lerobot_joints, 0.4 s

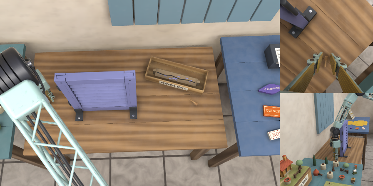R joints -25 66 86 0 28 2, 821 362 48, 0 0 -100, -39 92 0, 32. Torso joints 209. Camera 215 -14 1428, 36 -8 -93, -22 -98 0
{"j1.pos": -24.6, "j2.pos": 66.0, "j3.pos": 86.0, "j4.pos": -0.1, "j5.pos": 28.3, "j6.pos": 1.7, "grip.pos": 18, "t1.pos": 209.1}

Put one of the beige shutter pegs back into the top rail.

{"j1.pos": -24.7, "j2.pos": 67.5, "j3.pos": 85.7, "j4.pos": -0.7, "j5.pos": 26.7, "j6.pos": 2.0, "grip.pos": 18, "t1.pos": 209.2}
